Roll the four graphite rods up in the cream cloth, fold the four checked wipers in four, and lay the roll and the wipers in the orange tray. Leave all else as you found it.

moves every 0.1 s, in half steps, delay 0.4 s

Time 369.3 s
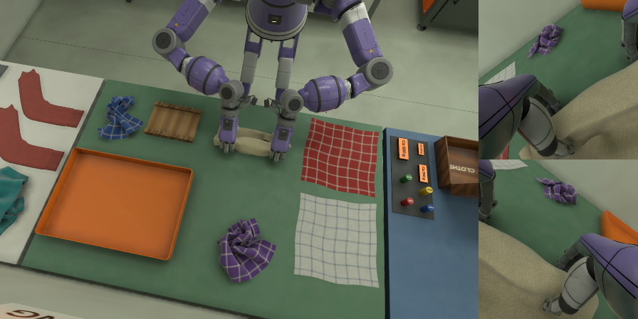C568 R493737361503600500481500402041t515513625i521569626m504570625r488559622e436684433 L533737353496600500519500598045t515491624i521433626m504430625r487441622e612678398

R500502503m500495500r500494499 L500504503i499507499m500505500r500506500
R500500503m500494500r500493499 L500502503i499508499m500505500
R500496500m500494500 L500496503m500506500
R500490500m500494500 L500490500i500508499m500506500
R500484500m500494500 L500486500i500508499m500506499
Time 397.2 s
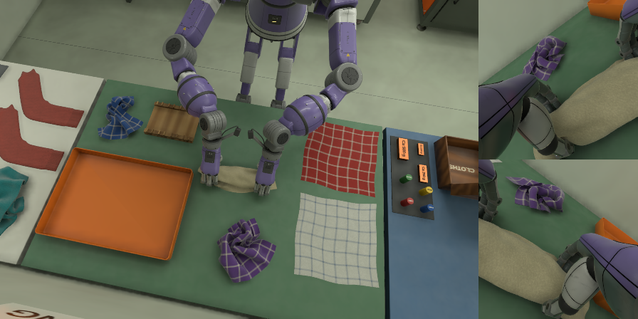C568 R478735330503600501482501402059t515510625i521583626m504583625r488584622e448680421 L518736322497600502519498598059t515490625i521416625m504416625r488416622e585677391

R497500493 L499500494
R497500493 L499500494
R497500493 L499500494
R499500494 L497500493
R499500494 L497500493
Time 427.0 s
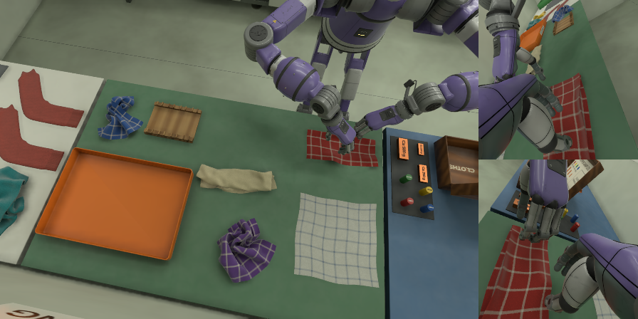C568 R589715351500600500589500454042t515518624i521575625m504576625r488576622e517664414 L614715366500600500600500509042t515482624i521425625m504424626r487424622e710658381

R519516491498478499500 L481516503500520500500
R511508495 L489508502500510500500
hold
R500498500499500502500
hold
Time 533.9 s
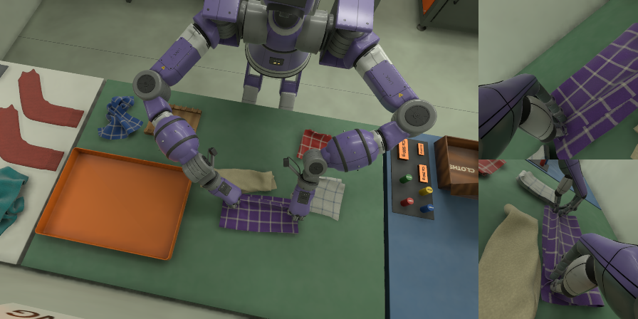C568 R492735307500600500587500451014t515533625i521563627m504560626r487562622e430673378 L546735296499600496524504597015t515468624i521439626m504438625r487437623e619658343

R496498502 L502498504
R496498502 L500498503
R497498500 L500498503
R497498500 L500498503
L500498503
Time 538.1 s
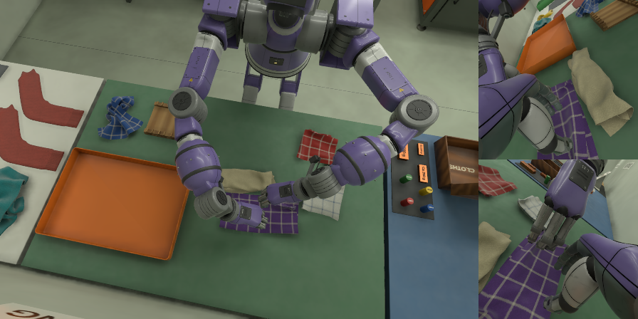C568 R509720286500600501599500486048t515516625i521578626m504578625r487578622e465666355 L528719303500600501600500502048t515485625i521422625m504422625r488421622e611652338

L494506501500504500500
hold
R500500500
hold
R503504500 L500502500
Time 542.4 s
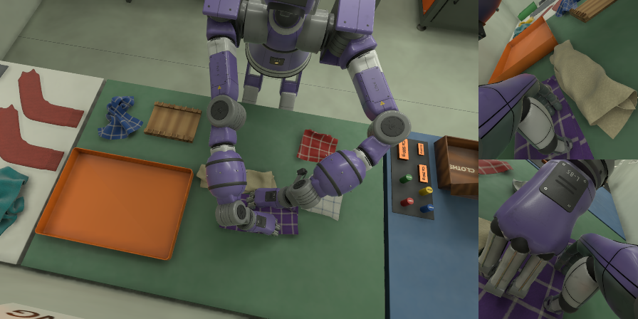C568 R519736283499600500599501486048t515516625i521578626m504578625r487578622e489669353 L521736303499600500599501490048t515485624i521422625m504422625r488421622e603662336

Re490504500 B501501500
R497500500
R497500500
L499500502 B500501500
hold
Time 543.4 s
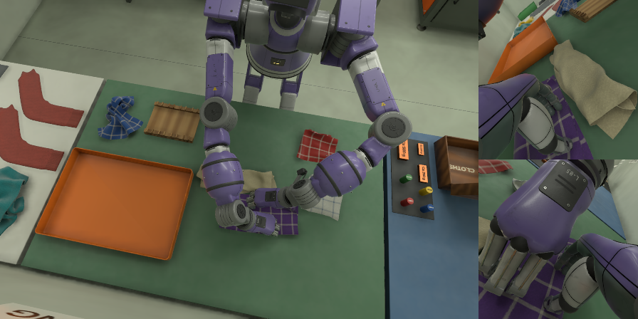C568 R519736283499600500599501486048t515516625i521578626m504578625r487578622e483672353 L521736304499600500599501490048t515485624i521422625m504422625r488421622e603662335

hold
hold
hold
hold
hold
R500504500 L499504502
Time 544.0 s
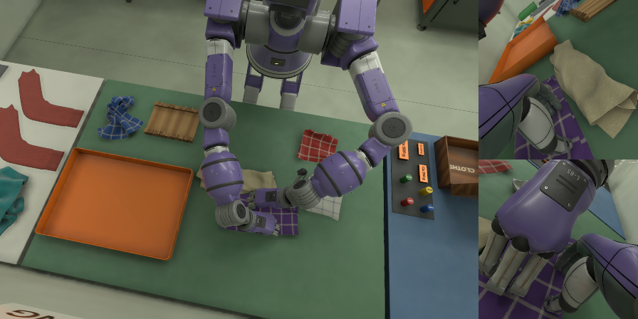C568 R519736283499600500599501486048t515516625i521578626m504578625r487578622e483672353 L521736303499600500599501490048t515485624i521422625m504422625r488421622e603662335

R499508502 L497506500
R499508502 L499508502
R497510500 L500508500
Rt500500499 L500508500
Ri499500500 Lt501499500
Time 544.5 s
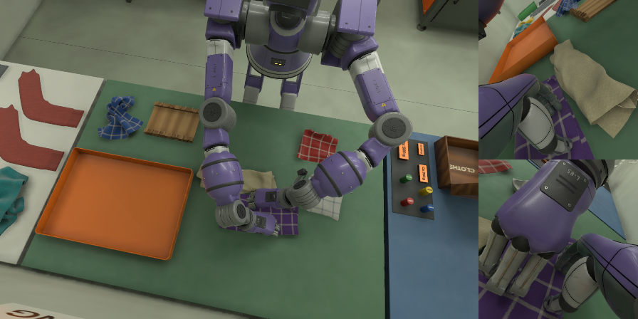C568 R519736283499600500599501486048t515516625i521578625m504578625r487578622e483672353 L521736304499600500599501490048t515485624i521422625m504422625r488421622e603662335

R497508500 Li500499501
Lt501498500
Lm501499500
hold
Lt501498500i500498500
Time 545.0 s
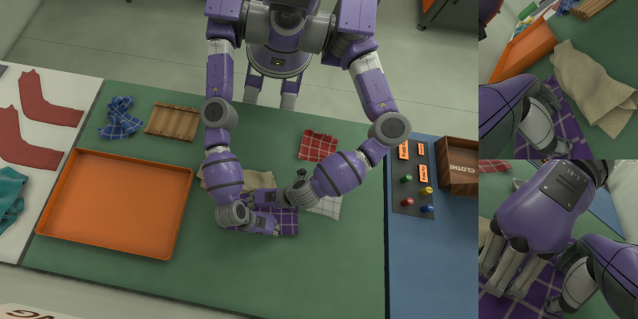C568 R519736283500600500599500486048t515515624i521578625m504578625r487578622e484672353 L521737304499600500599501490049t515486624i521422625m504422625r488421622e603663335

Li499497500
Rt500504500i500496500m500496500r500495500 Lt501495500i500505500m499505500r500505500
Rt500505500i500495500m500495500
R497508500500500500500r500495500 Lt500495500m500505500r500505500
Rt500504500i500495500m500496500r500495500 Lt500495500i500506500m500505500r500506500
Ri500495500m500496500r500495500 Lt500495500i500506500m500505500
Rt500503500i500495500m500496500r500495500 Li500506500m500505500r500506500
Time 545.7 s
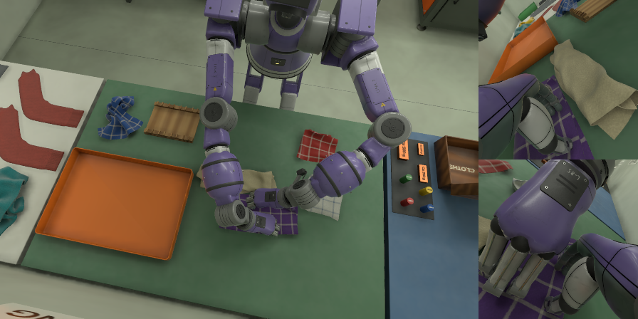C568 R519737283500600500599500486041t515518624i521575625m504574625r487574622e484672353 L520736304498600500599501490042t515482624i521426626m504426625r488426622e603663335

R500508500t500504500i500495500m500496500r500495500 Lt500495500i500506500m500505500r500506500
Ri500495500m500496500r500495500 Lt500495500i500506500m500505500r500506500
Rt500504500i500495500m500496500r500495500 L504508501t500495500i500506500m500505500r500506500
Rt500504500i500495500m500496500r500495500 Lt501494500i500507500m500505500r500506500
Rt500504500i500495500m500496500r500495500 Lt501494500i500507500m500505500r500506500
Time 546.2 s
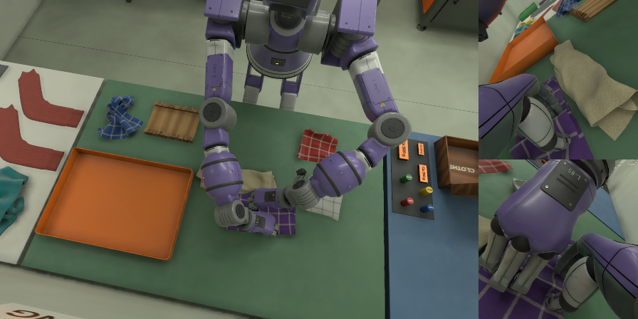C568 R519737283500600500599500486032t515522624i521569625m504568625r487566622e483672353 L520736304498600500599502490029t515477625i521433626m504433625r488434622e603663335

Rt500504500i500495500m500496500r500495500 Lt501494500i500507500m500505500r500506500
Rt500504500i500495500m500496500r500494500 Lt500494500i500507500m500505500r500506500
Rt500504500i500495500m500496500r500494500 Lt500494500i500508499m500505500r500506500
Rt500505500i500495500m500496500r500494500 Lt500494500i500508499m500505500r500506499
Rt500505500i500495500m500496500r501494500 Lt500494500i500508499m500506500r500506499
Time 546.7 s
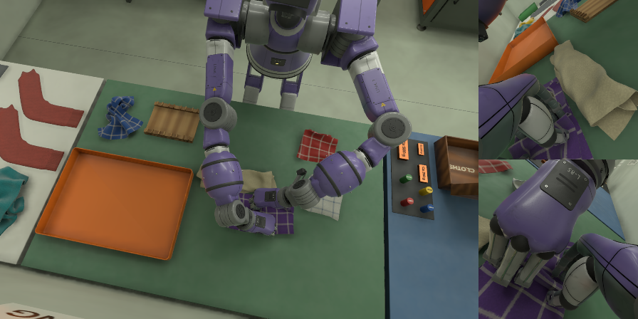C568 R519736283500600500599500486021t515526624i521561625m504562625r487559622e483672353 L520736304498600500599502490013t515469625i521442626m504441625r488444622e603663335

Rt500505500i500494500m500496500r501494500 Lt500493499i500502499m500506500r500505500
Rt500505500i500494500m500496501r500495500 Lt500493499m500506499r500503500
Rt500506500i500493499m500496500 Li500504499m500502499
R497508500t500507500i500497499m500495500 Lt501488497i499507498m500503498
Rt500503499m500494499 Lt501484496i499509497m501504498
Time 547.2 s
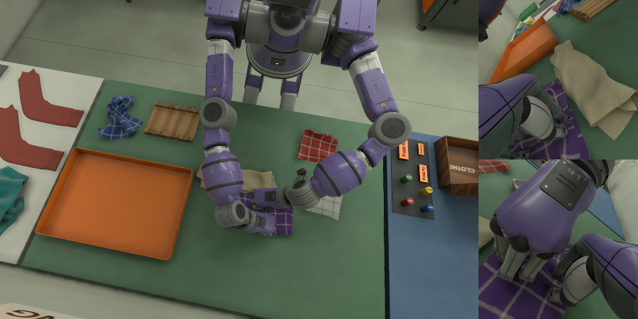C568 R519736283500600500599500486010t515530625i521555626m504556625r488549622e483672353 L520736304498600500599502490003t515466626i521448626m504448626r487452622e603663335

L503508500
Rt500504499i500498499m500496499
Rt500510498i500496499m500499499 Lt501486495
Rt500515497i500494498m500498498
hold
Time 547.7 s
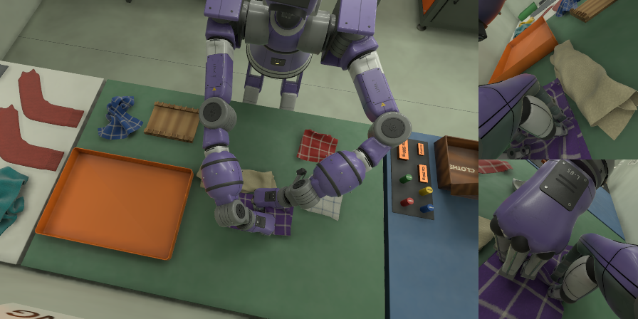C568 R519736283500600500599500486005t515531625i521552626m504551626r487547622e483672353 L520736304499600500599501490001t515464626i521448626m504448626r487452622e603663335

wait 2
R500504500i499494498m501496499 L503504500
R500498500 L503498500
R500488500 L503488500
R499480502 L502480501
R499474502t500510497i499493497 L502474501
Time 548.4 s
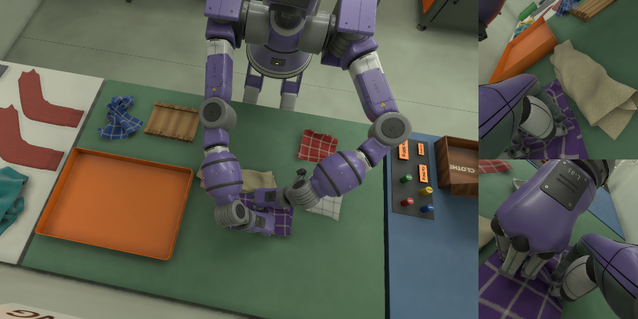C568 R519736283500600500599500486001t516536625i521552626m504552625r487547622e483672353 L520736304499600500599501490001t515464625i521449626m504449626r487452622e603663335

R499474502 L502474501i499509497
R500474500 L500476500
R500476500 L500476500
R500476500 L501476498
R497476500m500496498 L503476500
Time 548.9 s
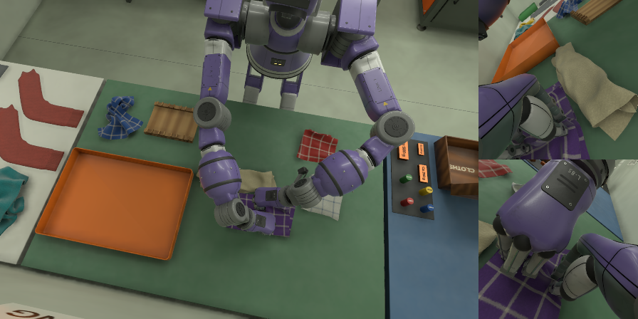C568 R519731283500600500599500486000t516538625i521552626m504551626r487547622e477671353 L521731304499600500599501490001t515464625i521449626m504449626r487452622e605660335

R499480502 L502480501
R500486500 L500486500
hold
L500498500
hold
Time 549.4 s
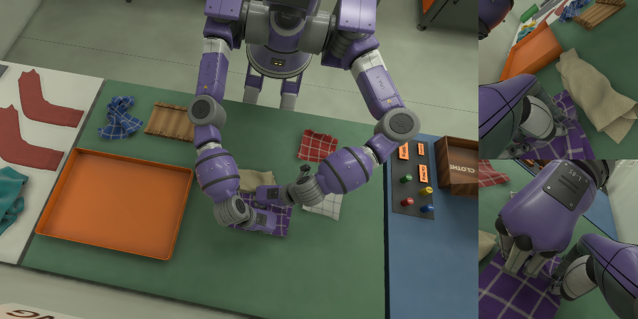C568 R518726283500600500599500486000t516538625i521553626m504551626r487547622e474669353 L521726303499600500599501490001t515464625i522449626m504449626r487452622e606657335

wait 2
R500492500 L501492498
R503482500500502500500 L503482500500502500500e503486500
R503468500 L506468499500504500500e503478500
R504460501500502500500 L508462499500504500500
R506456499500504500500 L507456497500504500500
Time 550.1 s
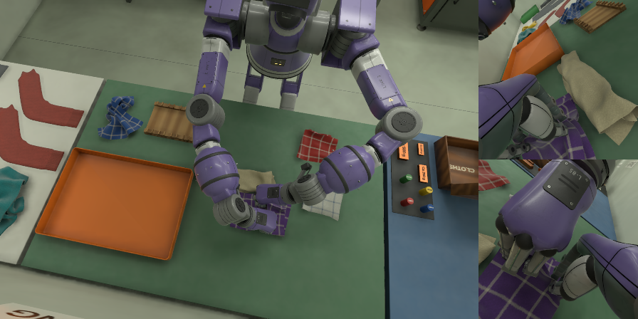C568 R518724283500600500599500486000t516538625i521552626m504551626r487547622e474669353 L521724303499600500599501490001t515464625i522449626m504449626r487452622e606656335

R506458499 L508458499501506498500
R506456499500502500500 L508456499
R506456499500502500500 L508456499500504500500
R506458499500504500500 L507458500500506500500
R504458498 L506458499e500474500
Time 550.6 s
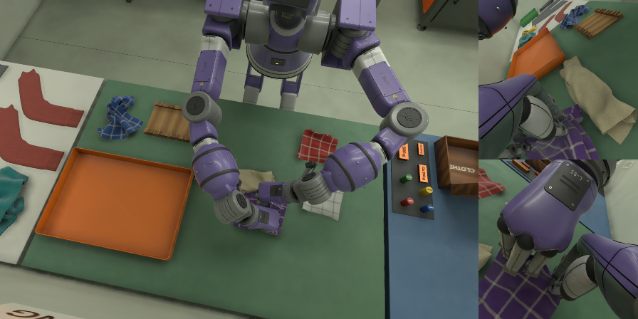C568 R520715283500600500599500484000t516538625i521552626m504551626r487547622e471665352 L523715303499600500599501486001t515464625i522449626m504448626r487452622e608651335

R503466500e497476498 L504466498501504498500e500478500
R504474498500502500500 L504474498
R501486498 L503486500
hold
hold
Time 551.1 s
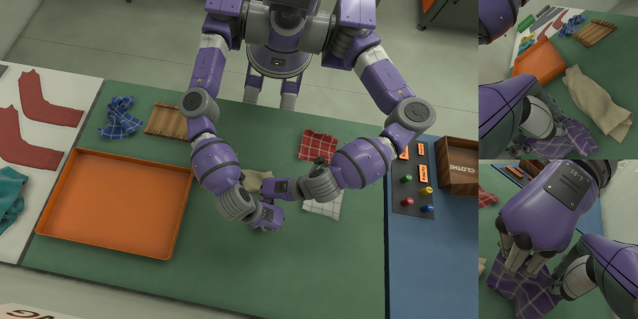C568 R521703283500600500598500482000t516538625i521552626m504551626r487547622e470659352 L525703303500600500598500482001t515464625i522449626m504448626r487452622e609646336

hold
hold
hold
hold
hold
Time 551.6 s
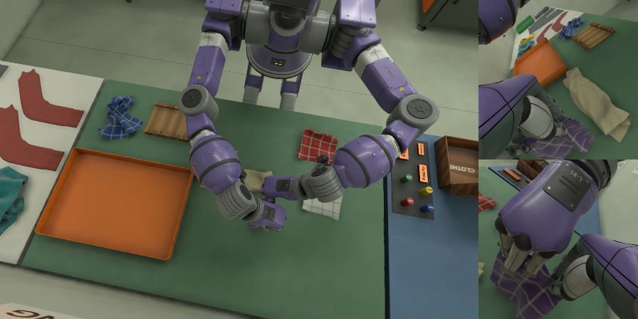C568 R521701283500600500598500481000t516538625i521553626m504551626r487547622e470658352 L525701303500600500598500481001t515464625i522449626m504449626r487452622e609645336

R500502500 L500502500
R497508498 L497508498
R493514495 L492514494
R486522492 L486522492
R480526493 L480526493
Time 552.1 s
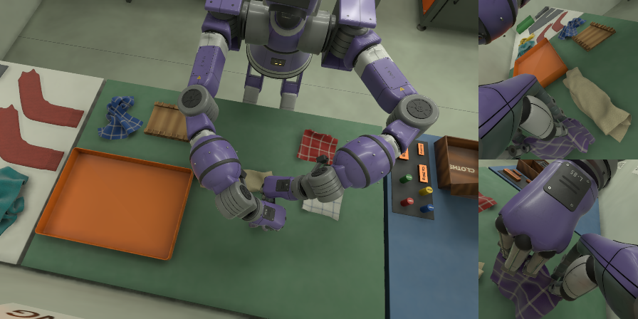C568 R521702283500600500598500481000t516538625i521552626m504551626r487547622e470658352 L525702303500600500598500481001t515464625i522449626m504449626r487452622e609646336

R476524496 L478524497
R473518501 L474518502
R471514507 L471514507
R470510508500500497500 L467512509498500499500
R464508509 L466508510
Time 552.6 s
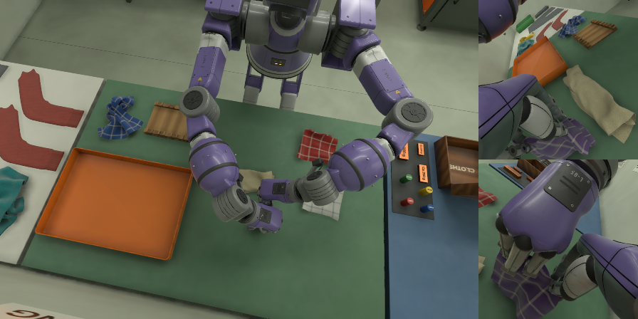C568 R518706281500600500598500481000t516538625i521552626m504551626r487547622e470660352 L522706301500600501598500481001t515464625i522449626m504448626r487452622e605649334

R463508511500500497500 L464508509500500497500e469492493
R464508509500500497500 L464508509500500497500
R464508509500500497500 L464508509500500497500
R467510509500500497500 L467510509500500497500
R468514507501500496500 L468514507498500496500
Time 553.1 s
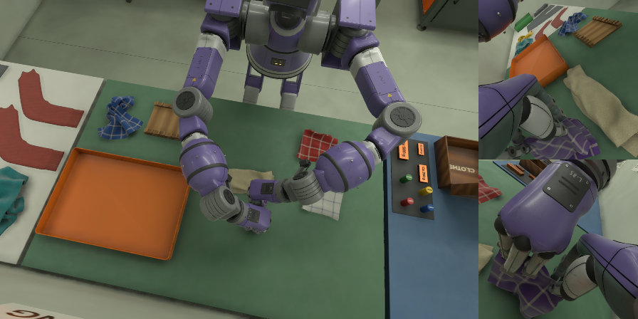C568 R510709283501600500598499481000t516538625i521552626m504551626r487547622e462663355 L514709303501600500598499481001t515464625i522449626m504448626r487452622e598649333

R469518505501500496500 L469516505498500496500
R469520505501500496500 L471520507500500497500
R472522505498500496500 L472522505501500496500
R472524505498500496500e483508510 L472524505499500494500
R472524505499500494500 L472524505499500494500
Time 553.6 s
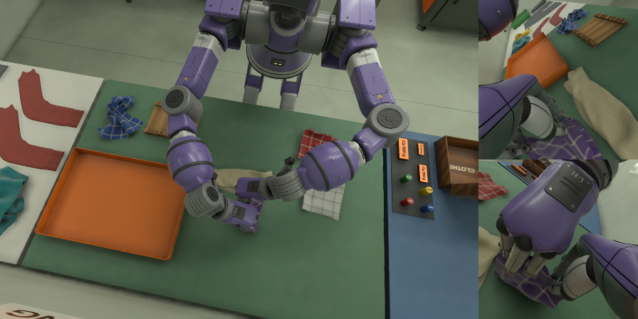C568 R500713285505600499598495481000t516538625i521552626m504551626r487547622e456667358 L504713305504600499598496481001t515464625i522449626m504448626r487452622e589649331

R472526505 L472526505498500496500
R474526506501500496500 L475526504498500496500
R473524503498500496500 L475522504498500496500
R473524503498500496500 L472522505498500496500e464504502
R473526503500500497500 L472526505498500496500e462506502
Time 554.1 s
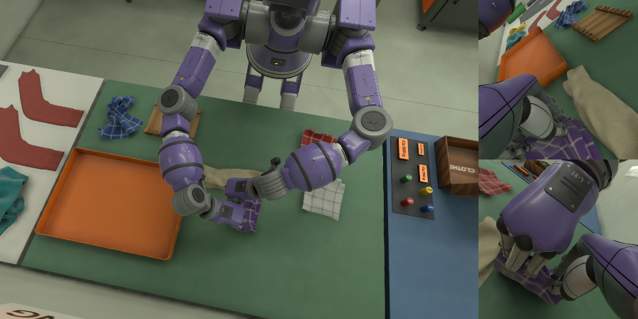C568 R494718286509600498598491481000t516538625i521552626m504551626r487547622e452670360 L498718306508600499598492481001t515464625i522449626m504448626r487452622e580652331

R475524504501500496500 L473524503500500497500
R475524504 L476524503501500496500
R475526504500500497500 L475524504
R474524502498500496500 L473526503498500496500
R474526502 L473526503498500496500
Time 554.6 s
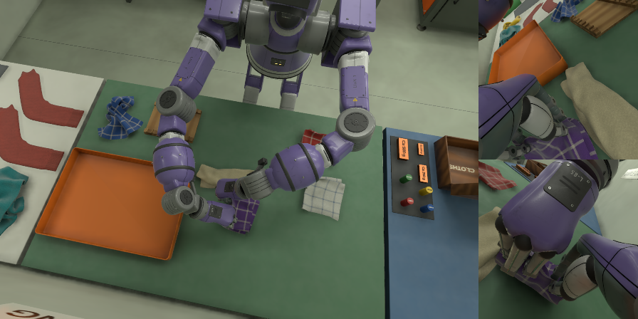C568 R486725288513599498597487481000t516538625i521552626m504551626r487547622e451673362 L490725308512599498597488481001t515464625i522449626m504448626r487452622e571655332

R476526503500500497500 L476526503498500496500
R481520503500500497500 L482520502
R486514502500500497500 L486514502
L493506500498500499500
R497504500
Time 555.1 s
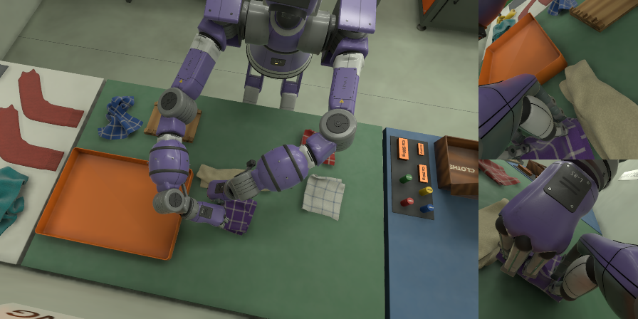C568 R481731288515599497597485481000t516538624i521552626m504551626r487547622e452676362 L484731308516599497597484481001t515464625i522449626m504448626r487452622e562659334

hold
L500502500
hold
hold
hold
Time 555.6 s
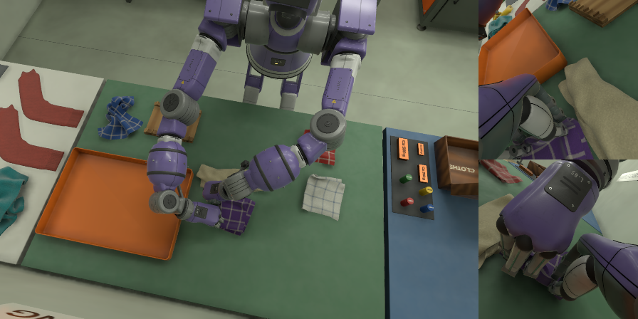C568 R478734289517599496597483481000t516538625i521552626m504551626r487547622e453676362 L482734309517599496597483481001t515465626i522449626m505449626r487452622e559660335

L500502500
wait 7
R498500499t499507498i500495499m500499499r500502500 L497500500t501488496i499506497m500502498r500498500
R496498499t499499499i500503500m500506500r500510501 L496500499t500497498i500495501m499495499r500492500
R494498501t499492500i500511500m500512500r500514500 L494498501t500506499i500488500m499488500r499481502
R494498501t499490500i500514500m500512499r500515500 L494498501t500509500i499486500m500488500r500486500
R494498501t499491500i500511499m500509500r500510499 L494496501t500510500i499488499m500490500
R494496501i500506499r500507500 L494498501t500505500i500494499r501496499
R494496501 L494498501i500499500m500498500
R494498501 L494498501e496508502
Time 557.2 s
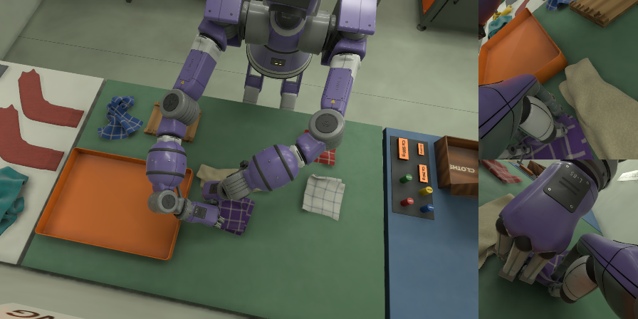C568 R477734289517599497597483481018t515530624i521563626m504563625r487562622e453676362 L481734309517599496597483481019t515470625i521437626m504437626r487436622e558661335

R494498501 L494498501e500512503
R494498501 L494498501t500499500e496512502
R494498501 L494498501e496508502
R494496501 L494496501e496506502
hold
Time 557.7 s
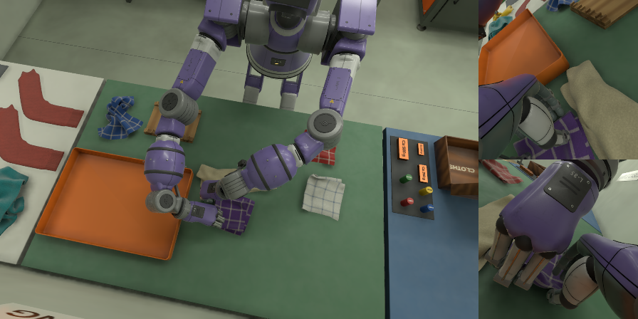C568 R476733289517599496597483481024t515527624i521566625m504566625r487567622e452676362 L480733309517599496597483481025t515473624i521434626m504433625r488433622e557662336

hold
hold
hold
R500496500t500499500i500501500m500502500r500501500 L499496502502500501500t500502500i500498500m500499500r500499500
R500490500 L497490500
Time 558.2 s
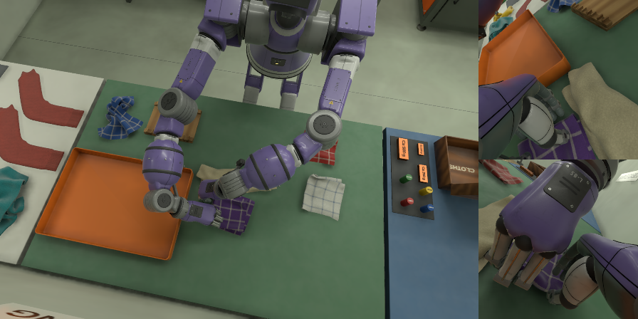C568 R475732289517599496597483481024t515527624i521566625m504566625r487567622e452675363 L479733309517599496597483481024t515472624i521434626m504433625r488433622e557663336

R497484500500500503500i500501500 L497482500500500503500e507502497
R496478502502500504500 L497476500499500504500e515502496
R494474501501500506500 L499476502501500506500
R494472501501500506500 L500472503
R494470501501502506500 L503470502501498506500
R493468503501504506500 L508468503503496507500
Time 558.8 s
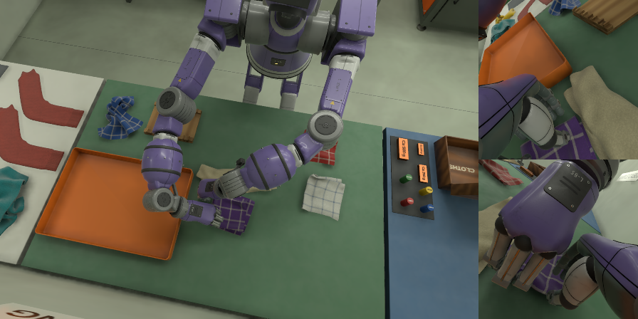C568 R474729290515599497597485481026t515526624i521567625m504568625r487568622e450674363 L478729310514599497597485481027t515474624i521432626m504433625r488432622e558663336

R491464506501512508500e462480520 L520464499501488508500
R489460509503520510500 L531460497500480510500
R488456514503528510500 L547456496500470510500
R491458516504534508500 L553458498502466511500
R493460517504538508500 L556460497500464510500
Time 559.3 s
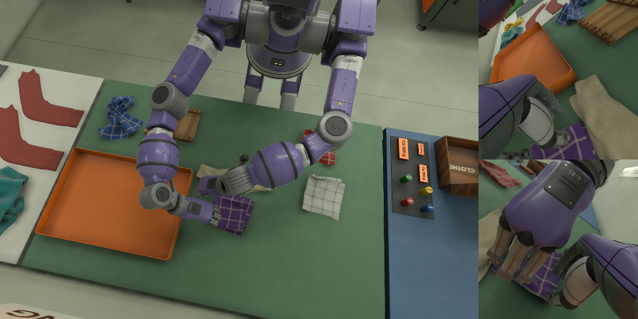C568 R472720290508600498596492475026t515526624i521567626m504568625r487568622e444671366 L481720310509600498599491487028t515474624i521432626m504433625r488432622e565660333

R494462515503538507500 L556464497501462508500e576458499
R497468515502536504500 L551470497501464506500
R501476516502534501500 L547476496500466503500
R504480515501532498500 L541480497500468500500
R506484516501530498500e477484526 L541484497501468498500
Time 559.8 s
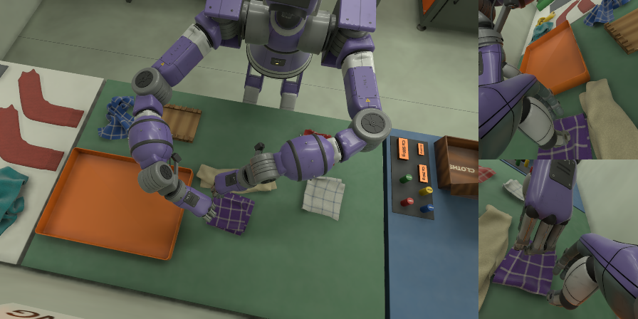C568 R470711294500600499586499449026t515526624i521567625m504568625r487568622e431665375 L493711309501600500599499515028t515474624i521432626m504433625r488432622e587651331

R506486516500530500500e480480522 L541486497501468498500
R507486517500532500500 L539486496500468500500
R509486519500532500500 L541488494500468500500
R509488519500532500500 L539488496502470501500
R510490517500530500500 L538490498501470498500e528486509
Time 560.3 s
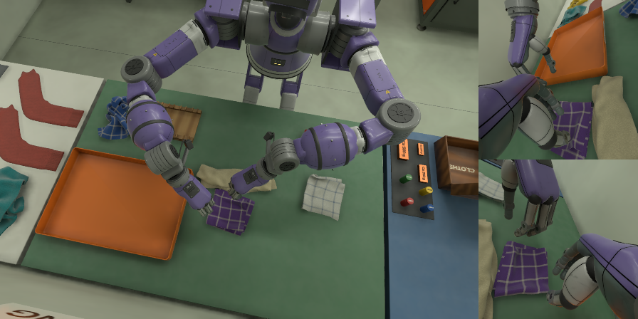C568 R471705299500600500566500425026t515526624i521567626m504568625r487568622e424662382 L505705308500600500589500546028t515474624i521432626m504433625r488432622e598644333

R512490518500532500500 L539490496501468498500e525482510
R513490519500532500500 L538490495500468500500
R512492521500532500500 L537494496500470500500
R512496521501530498500 L536496498500470500500
R513494519501530498500 L534494497501470498500
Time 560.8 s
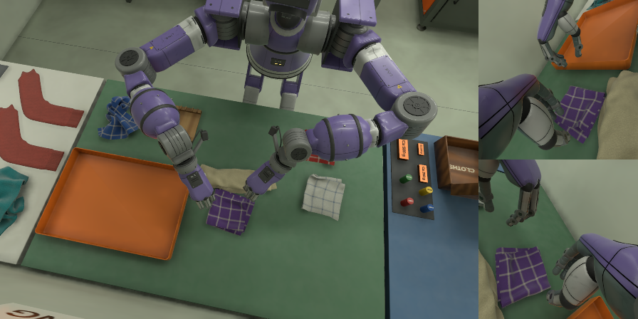C568 R473702303499600500544500410026t515526624i521567625m504568625r487568622e421659386 L514702307500600500574500567028t515474624i521432626m504433625r488432622e606641336

R513496519500532500500 L534494497501468498500
R515496520500532500500 L533496498500468500500
R517496521500530500500 L531496497500470500500
R517496521500530500500 L531496497500470500500
R518496523500532500500 L529496496500468500500e503490502
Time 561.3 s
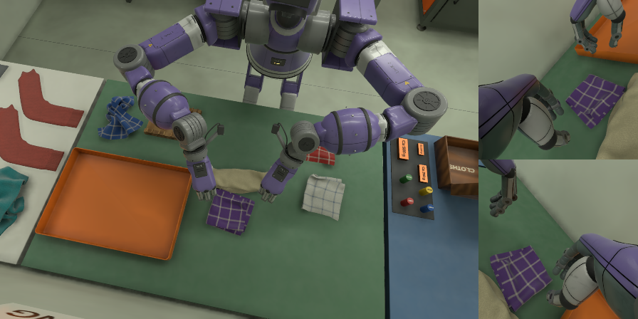C568 R477701309500600500514500401026t515526624i521567625m504568625r487568622e421658387 L524701306499600500550500586028t515474624i521432626m504433625r488432622e611640338

R518498523500530500500 L528498498500470497500
R516498519502526501500e511496481 L524498497500474497500
R511498512502518501500 L516500499500482500500
R505500506500510500500 L508500499500490500500
hold
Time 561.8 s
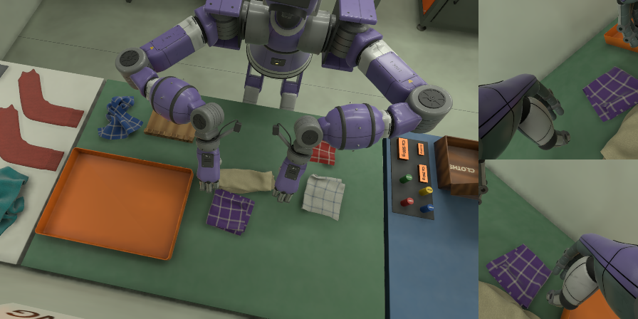C568 R481700314500600499487499401026t515526624i521567625m504568625r487568622e423659384 L532700306500600500525500597028t515474624i521432626m504433625r488432622e613639339

hold
hold
hold
B500499500
B499496500
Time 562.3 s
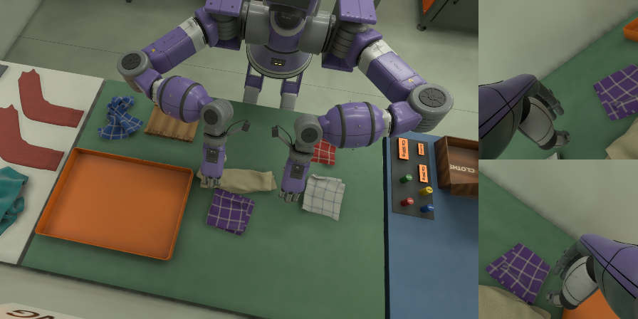C568 R482700316500600499480499402026t515526624i521567626m504568625r487568622e424659382 L534700305500600500519500598028t515474624i521432626m504433625r488432622e613639339

B497493500
B496490500
R499500502 L499500502 B495488500
B494485501
B492482501
B491479501
B490477500
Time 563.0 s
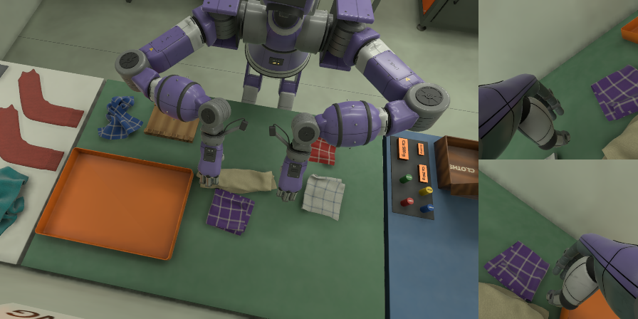C568 R479700317500600499481499402026t515526624i521567626m504568625r487568622e420659384 L531700307500600500519500598028t515474624i521432626m504433625r488432622e610639341

B490475500
B489473500
B488471501
B487469501
B486466501
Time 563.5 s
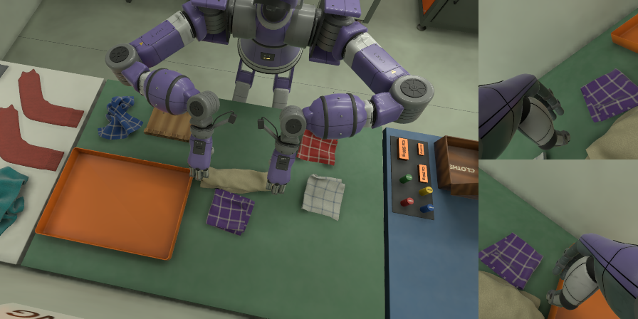C568 R470700324500600499481499402026t515526624i521567625m504568625r487568622e411659391 L522700313500600500519500598028t515474624i521432626m504433625r488432622e600639348

B486465501
B485464501
B485463501
B484461501
B484460501
